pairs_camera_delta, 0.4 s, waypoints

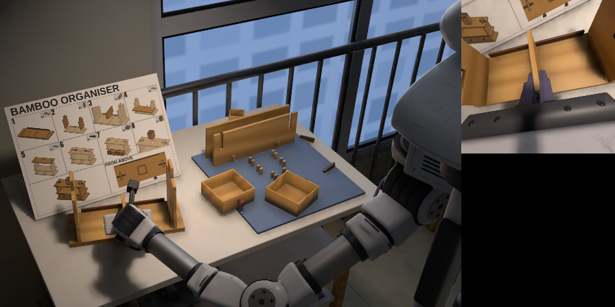R -262 171 1541, -21 9 97, 97 -11 22, 7. Base. Camera 1081, 3 -82 -58

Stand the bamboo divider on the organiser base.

position x=+0 y=+2 z=+1 rotation rx=-0.2 ry=-0.1 rz=-0.8 grip=+15 | base forward=+0 left=+0 turn_left=+0.0
